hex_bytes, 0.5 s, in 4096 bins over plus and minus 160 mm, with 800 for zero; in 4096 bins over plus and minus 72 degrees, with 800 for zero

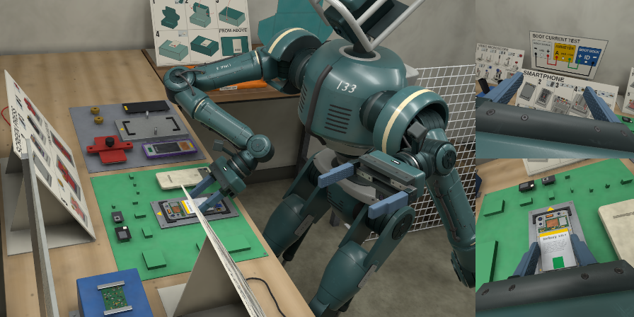R -20 833 1162, -71 64 -29, -38 0 93, 57. L 234 506 756, -83 11 -55, -53 13 83, 110. Base. Camera 862, 5 51 86, 100 -10 0

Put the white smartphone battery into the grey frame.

78580C8627EF7E57F392F800800800800800800000800800800
